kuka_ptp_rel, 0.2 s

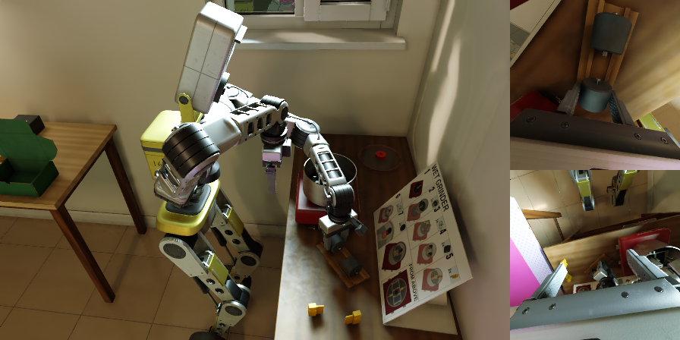R joints 152 29 -118 123 -40 74 -113, 284 -90 333, 0 0 -100, -8 100 0, 110. L joints 73 -4 -86 62 -108 86 15, 471 -68 54, 0 0 -100, -77 -64 0, 51. Torso joints 420. Base. Camera 448 -844 1012, -21 73 -65, 97 23 -6

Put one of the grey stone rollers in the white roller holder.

L: PTP_REL {A1 1.19, A2 0.26, A3 0.69, A4 1.11, A5 0.76, A6 1.34, A7 0.58}
L: GRIP(41.2)
